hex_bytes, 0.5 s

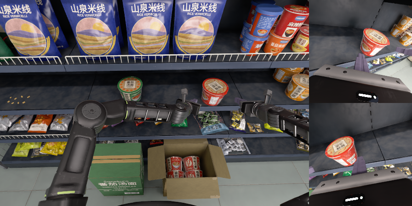R 447 658 610, -12 53 84, 99 6 11, 0. L 218 668 611, 48 50 72, 86 -11 -50, 0. Camera 755, 0 74 67, 100 0 0

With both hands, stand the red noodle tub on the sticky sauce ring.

75081686487B888871FF67E88868D2876846799FFE
